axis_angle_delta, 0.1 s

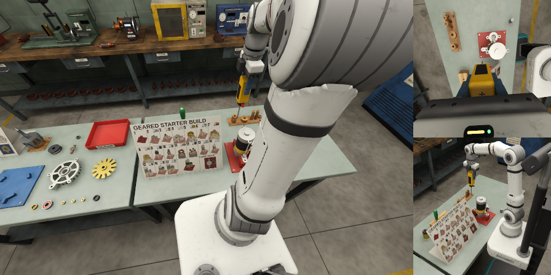R 462 -151 417, 1 1 -100, -99 11 -1, 42. Base. Head -15 53. Camera -5 131 782, 58 -15 -80, -26 -97 0

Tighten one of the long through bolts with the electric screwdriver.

position: -2.3 -2.1 0.6; rotation: -0.61 0.79 0.00 0.3; gripper: 3.2
head: 0.1 0.0
